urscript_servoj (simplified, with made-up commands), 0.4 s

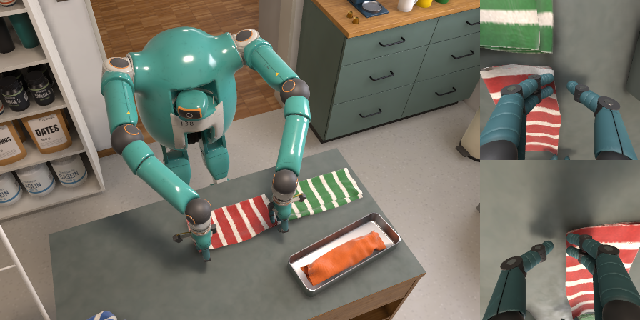R joints 99 29 -102 46 -65 75 34, 597 -128 898, -4 0 -100, -100 2 4, 20, tips 0 -19 146, 12 18 147, -12 18 146. L joints 101 32 -108 52 -60 71 32, 587 132 901, -4 -1 -100, 100 -2 -4, 20, tips 0 19 145, 12 -18 146, -12 -18 146. Torso joints 485. Base. Camera 1264 -240 2101, -62 22 -76, 34 94 -1
right: servoj([1.7215, 0.5099, -1.7808, 0.8080, -1.1360, 1.3061, 0.5854])
right: rq_move(215)
right: set_thumb([0.000, -0.019, 0.146])
right: set_index([0.012, 0.018, 0.147])
right: set_middle([-0.012, 0.018, 0.146])
left: servoj([1.7701, 0.5555, -1.8787, 0.9105, -1.0510, 1.2428, 0.5592])
left: rq_move(214)
left: set_thumb([0.000, 0.019, 0.145])
left: set_index([0.012, -0.018, 0.146])
left: set_middle([-0.012, -0.018, 0.146])
set_torso([0.485])
set_base([0.000, 0.000, 0.0000])

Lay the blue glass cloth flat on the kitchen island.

right: servoj([1.8395, 0.6585, -1.8300, 1.0598, -1.2226, 1.2041, 0.7185])
right: rq_move(165)
right: set_thumb([0.000, -0.030, 0.146])
right: set_index([0.012, 0.029, 0.147])
right: set_middle([-0.012, 0.030, 0.146])
left: servoj([1.8018, 0.7733, -1.7900, 1.0951, -0.9223, 1.1590, 0.4926])
left: rq_move(202)
left: set_thumb([0.000, 0.022, 0.145])
left: set_index([0.012, -0.021, 0.146])
left: set_middle([-0.012, -0.021, 0.146])
